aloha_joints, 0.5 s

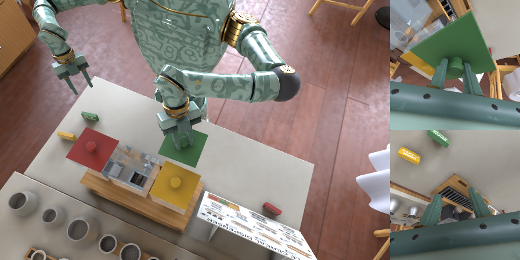R joints 37 65 -25 133 113 -103 27, 394 -244 262, 22 35 -91, -86 52 -1, 50. L joints 122 37 -97 106 134 -129 158, 502 218 412, 28 31 -91, -73 68 1, 28. Torso joints 331. Base. Camera 793 318 1153, -42 -10 -90, -38 92 7
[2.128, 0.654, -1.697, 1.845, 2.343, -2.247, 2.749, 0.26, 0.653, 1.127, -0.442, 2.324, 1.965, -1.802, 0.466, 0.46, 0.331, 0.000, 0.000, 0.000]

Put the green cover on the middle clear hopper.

[2.185, 0.302, -1.665, 1.287, 2.424, -2.321, 2.559, 0.17, 0.652, 1.128, -0.440, 2.323, 1.966, -1.800, 0.463, 0.46, 0.331, 0.000, 0.000, 0.000]
